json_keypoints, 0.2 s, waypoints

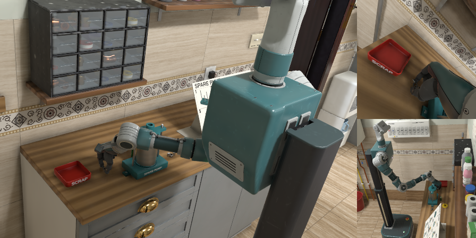R 580 46 877, 0 -2 -100, 100 0 0, 5, tips 16 33 124, 16 59 125, 7 45 63, -10 42 56, -22 42 51. Base. Camera -349 691 1721, 60 -65 -47, -66 -73 15
{"arm": {"points": [579.8, 47.5, 997.4, 567.9, 45.5, 877.3, 592.4, 45.6, 877.4], "thumb": [15.5, 32.5, 124.4], "index": [16.0, 59.1, 125.3], "middle": [6.8, 45.0, 62.8], "ring": [-9.7, 42.4, 55.9], "little": [-22.1, 41.9, 50.7]}, "base": [0.0, 0.0, 0.000]}

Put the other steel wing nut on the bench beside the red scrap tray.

{"arm": {"points": [578.9, 47.1, 987.8, 569.6, 45.3, 867.8, 589.6, 45.4, 867.9], "thumb": [15.8, 45.1, 120.4], "index": [17.0, 49.0, 121.9], "ring": [-9.9, 41.8, 56.3], "little": [-21.5, 41.1, 51.2]}, "base": [0.2, 0.0, 0.001]}
